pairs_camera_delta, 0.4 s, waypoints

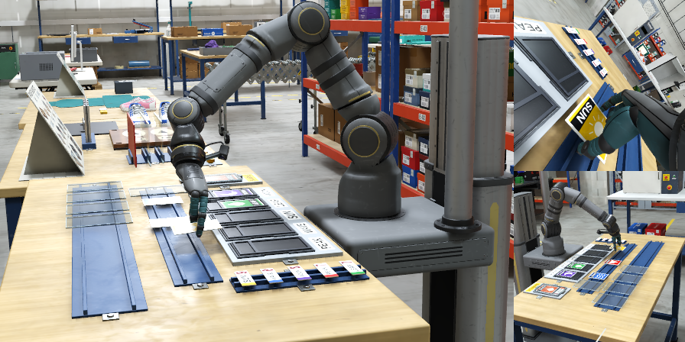R -111 102 1437, -5 98 17, 22 18 -96, 41, tips 13 3 104, 13 75 105, 5 37 60. Base. Camera 423, -2 -98 -20

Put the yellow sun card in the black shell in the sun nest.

position x=+80 y=-36 z=+138 rotation rx=+2.2 ry=+1.6 rz=-8.8 grip=-3 thumb thumb_x=+0 thumb_y=+2 thumb_z=+0 index index_x=+0 index_y=-2 index_z=+0 middle middle_x=+0 middle_y=+0 middle_z=+0 | base forward=+0 left=+0 turn_left=+0.0
